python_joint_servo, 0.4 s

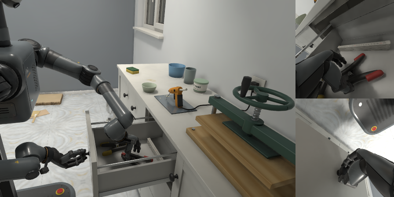R joints -56 29 -25 131 -162 10 5, 291 -87 83, 98 21 7, 0 33 -94, 25, tips 17 24 124, 25 67 125, 6 64 125, -14 58 121. L joints 71 8 -85 66 -140 89 -53, 521 -86 36, 7 -7 -100, -69 -72 0, 67, tips 17 -5 124, 27 -89 125, 6 -89 125, -16 -88 121. Torso joints 496. Camera 299 -843 689, 32 86 -40, 94 -32 6
right.servo_j([-0.974, 0.508, -0.434, 2.285, -2.830, 0.168, 0.087])
right.gripper.move(0.025)
right.move_thumb(0.017, 0.024, 0.124)
right.move_index(0.025, 0.067, 0.125)
right.move_middle(0.006, 0.064, 0.125)
right.move_ring(-0.014, 0.058, 0.121)
left.servo_j([1.232, 0.133, -1.475, 1.144, -2.451, 1.559, -0.928])
left.gripper.move(0.067)
left.move_thumb(0.017, -0.005, 0.124)
left.move_index(0.027, -0.089, 0.125)
left.move_middle(0.006, -0.089, 0.125)
left.move_ring(-0.016, -0.088, 0.121)
torso.move(0.496)

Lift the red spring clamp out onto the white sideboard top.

right.servo_j([-0.983, 0.510, -0.437, 2.283, -2.835, 0.159, 0.085])
right.gripper.move(0.011)
right.move_thumb(0.021, 0.060, 0.110)
right.move_index(0.023, 0.044, 0.117)
right.move_middle(0.006, 0.053, 0.120)
left.servo_j([1.205, 0.116, -1.499, 1.110, -2.468, 1.525, -0.916])
left.gripper.move(0.065)
left.move_thumb(0.017, -0.006, 0.124)
left.move_index(0.027, -0.088, 0.125)
left.move_middle(0.006, -0.087, 0.125)
left.move_ring(-0.017, -0.088, 0.121)
